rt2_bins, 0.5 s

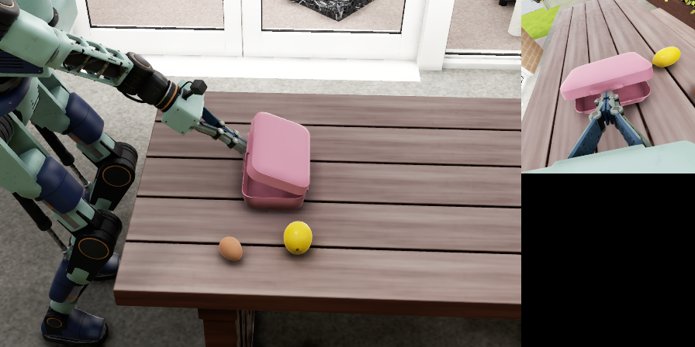R 509 -164 101, 77 0 -64, 0 -100 -1, 0. Camera 622 -1416 1155, -4 74 -67, 100 5 -1

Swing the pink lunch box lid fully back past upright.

0 174 128 172 128 128 128 255
